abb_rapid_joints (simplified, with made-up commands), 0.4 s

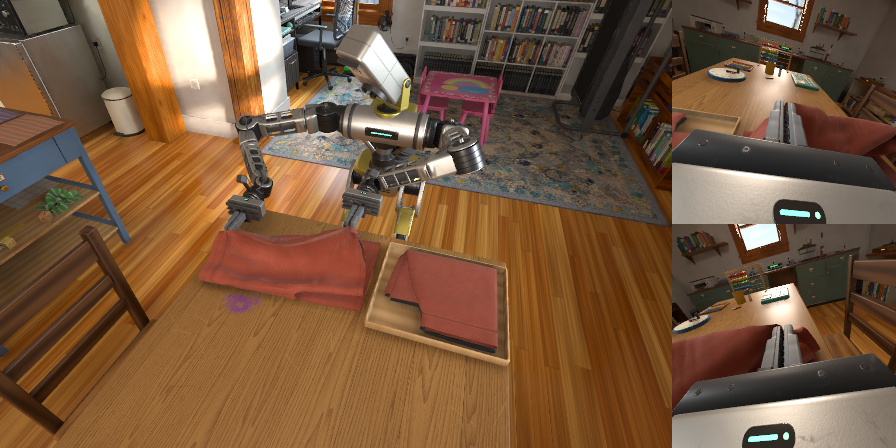R joints 75 69 -93 107 -24 -41 110, 606 -327 129, 100 0 -4, 0 -100 0, 4. L joints 109 14 -120 118 8 -93 121, 528 20 187, 100 -5 -1, -5 -100 0, 4. Torso joints 234. Base. Camera 1262 227 840, -71 -24 -66, -32 95 0
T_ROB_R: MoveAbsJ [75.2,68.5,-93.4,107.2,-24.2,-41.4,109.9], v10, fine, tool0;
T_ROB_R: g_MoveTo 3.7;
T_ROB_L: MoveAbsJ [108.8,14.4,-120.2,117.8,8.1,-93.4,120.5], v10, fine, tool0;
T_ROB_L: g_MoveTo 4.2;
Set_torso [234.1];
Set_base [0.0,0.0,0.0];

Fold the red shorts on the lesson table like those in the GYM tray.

T_ROB_R: MoveAbsJ [77.9,65.6,-93.1,102.9,-20.5,-39.2,107.4], v80, fine, tool0;
T_ROB_R: g_MoveTo 3.5;
T_ROB_L: MoveAbsJ [111.8,15.4,-117.8,107.3,11.6,-81.7,116.3], v200, fine, tool0;
T_ROB_L: g_MoveTo 0.0;
Set_base [0.1,0.0,0.0];
